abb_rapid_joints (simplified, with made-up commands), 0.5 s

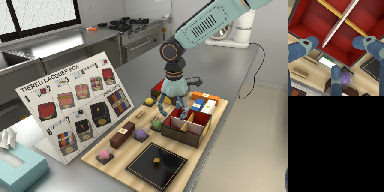R joints 7 18 102 -2 52 -90, 449 -68 104, -4 -4 -100, 11 99 -4, 59, tips 0 -39 147, 32 19 147, -32 18 147. Torso joints 193. Base. Camera 317 577 553, 32 -80 -50, -94 -35 -4
MoveAbsJ [7.1,18.1,101.6,-1.6,51.9,-89.8], v10, fine, tool0;
g_MoveTo 59.1;
Set_thumb [0.0,-38.8,147.1];
Set_index [32.0,18.7,147.3];
Set_middle [-32.0,18.2,147.2];
Set_torso [193.2];
Set_base [0.0,0.0,0.0];

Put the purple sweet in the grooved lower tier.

MoveAbsJ [0.4,29.8,80.7,-0.3,59.3,-112.1], v300, fine, tool0;
g_MoveTo 65.8;
Set_thumb [0.0,-40.7,146.9];
Set_index [35.8,20.4,146.3];
Set_middle [-34.9,20.0,147.0];
